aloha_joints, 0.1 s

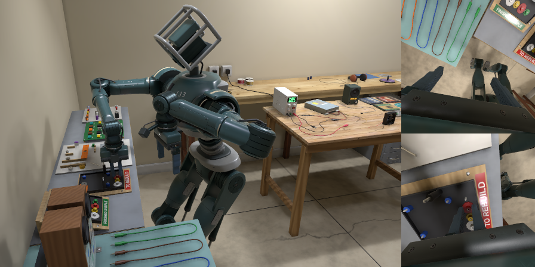R joints 91 23 -108 110 -95 73 12, 379 -50 35, 0 0 -100, -97 26 0, 18. L joints 124 79 -100 136 -68 102 -121, 284 289 232, 0 0 -100, 0 -100 0, 110. Torso joints 376. Base. Camera 647 1144 755, -45 -79 -41, -87 49 0
[2.172, 1.378, -1.749, 2.375, -1.186, 1.773, -2.114, 1.00, 1.589, 0.410, -1.881, 1.912, -1.662, 1.280, 0.201, 0.16, 0.376, 0.000, 0.000, 0.000]

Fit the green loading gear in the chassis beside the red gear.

[2.173, 1.376, -1.748, 2.376, -1.184, 1.773, -2.111, 1.00, 1.639, 0.495, -1.858, 1.971, -1.618, 1.312, 0.092, 0.16, 0.377, 0.000, 0.000, 0.000]
